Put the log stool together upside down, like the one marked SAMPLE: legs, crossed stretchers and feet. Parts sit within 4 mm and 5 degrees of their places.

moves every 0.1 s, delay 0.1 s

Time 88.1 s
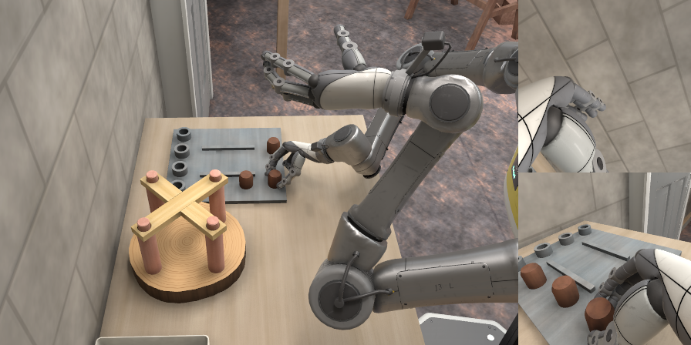C543 R510746505442576471456500590033t514522634i526571636m507573636r489544571e609697560 L517604429455489589588475541104t509510633i525388635m506387635r489387631e535683373

Rt502521495i499491497m499491496r500500497
Rt502520495i499489497m500490496r500500497
R501497499t501520495r500500497
R500489498t501520495m500490497r500500497
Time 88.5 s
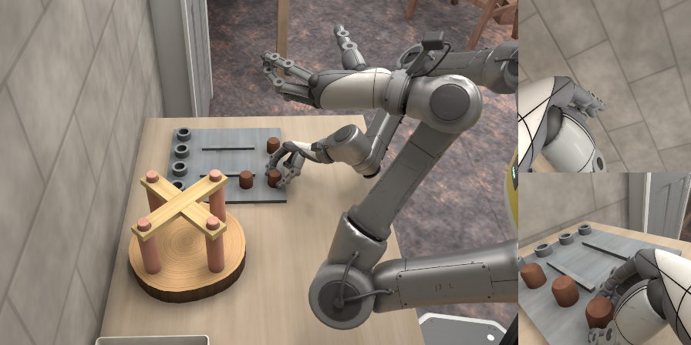C543 R510747505442576471456500590030t514525634i526571635m507572635r489544568e609697560 L517604429455489589588475541104t509510633i525388635m506387635r489387631e535683373

R498479497500499500500t501520495r500501497
R492468492500498500500t501520495r500501497e487486502
R486460486500497500500t501520495r500501497e479484499
R481457482500497500500t501520495r500501497e473484495
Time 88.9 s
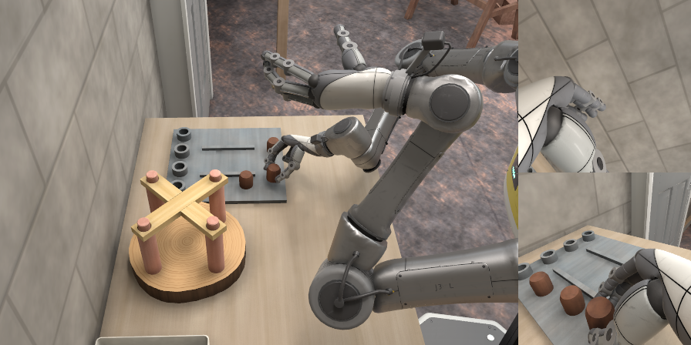C543 R507736503442576470454500589030t514525634i526571635m507572635r489545563e604692561 L517604429455489589588476541104t509510633i525388635m506387635r489387631e535683373

R478456479500497500500t501520495e469483492
R478456477501496500500t501520495r500501499e468483489
R478457476501496500500t501520495e469483488
R478457474500496500500t501520495e468483485
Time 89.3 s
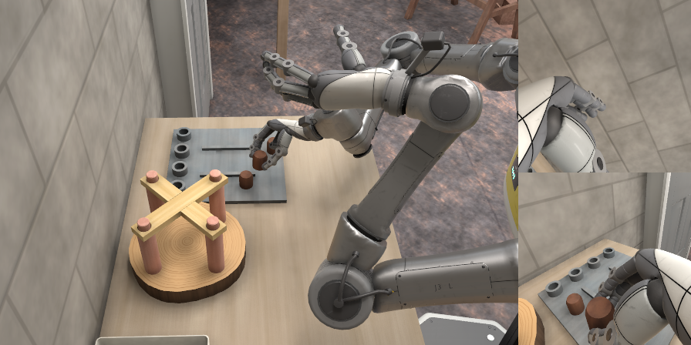C543 R499720495444576468450500586030t514525634i526571635m507572635r489546561e594686558 L517604429455489589588475541104t509510633i525388635m506387635r489387631e535682373

R477459472500496500500t501520495e468482484
R476462470500495501500t501520495e468484480
R475464468500495501500t501520495e468484477
R474469466500496500500t501520495e467484473
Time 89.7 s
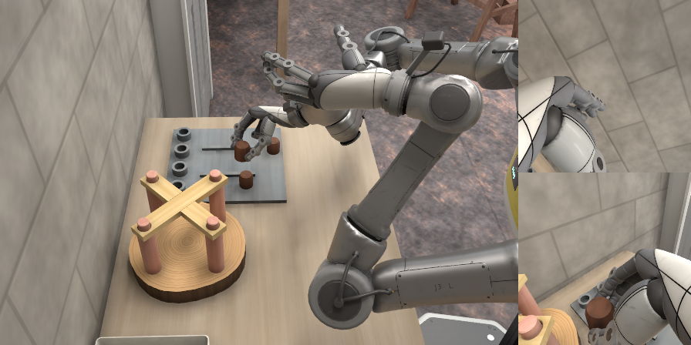C543 R488702483446576464444500583030t514525634i526571635m507572635r489546561e580679551 L517604429455489589588475541104t509510633i525388635m506387635r489387631e535682374

R472474464500496500500t501520495e467486469
R470480462500495501500t501520495e470490467
R469485460500495501500t501520495e471491464
R467491460500496501500t501520495e473493461
